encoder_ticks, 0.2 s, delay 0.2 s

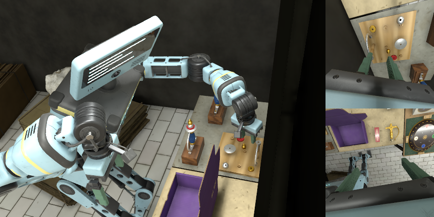R joints 46 128 16 104 138 -111 22, 289 -422 489, 0 0 -100, 0 -100 0, 110. L joints 115 11 -86 66 78 -97 -66, 613 85 156, 8 16 -98, -86 50 1, 39. Torso joints 405. Base. Camera 634 -896 1187, -26 71 -65, 96 23 -13
2567,3505,2230,3232,3615,785,2302,110,3359,2172,1065,2799,2936,940,1296,39,405,0,0,2048

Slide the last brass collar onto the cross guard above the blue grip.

2567,3505,2231,3231,3615,786,2302,110,3308,2067,1037,2653,2876,1027,1157,39,405,0,0,2048
